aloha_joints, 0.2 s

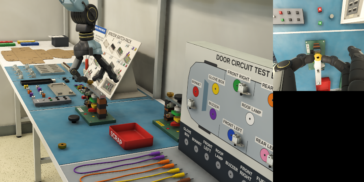R joints -14 25 3 110 -6 41 34, 667 166 132, 9 -2 -100, 97 -22 10, 18, tips 0 -24 158, 30 101 174, 0 18 160, -30 102 173. Torso joints 449. Base. Camera -37 -1268 564, 52 80 -28, 84 -54 4
[-0.252, 0.434, 0.045, 1.919, -0.101, 0.709, 0.588, 0.12, 0.000, -0.024, 0.158, 0.030, 0.101, 0.174, 0.000, 0.018, 0.160, -0.030, 0.102, 0.173, 0.449, 0.000, 0.000, 0.000]

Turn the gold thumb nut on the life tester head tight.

[-0.339, 0.446, -0.046, 1.901, -0.098, 0.742, 0.965, 0.02, 0.000, -0.012, 0.152, 0.030, 0.097, 0.176, 0.000, -0.001, 0.149, -0.030, 0.097, 0.175, 0.449, 0.000, 0.000, 0.000]
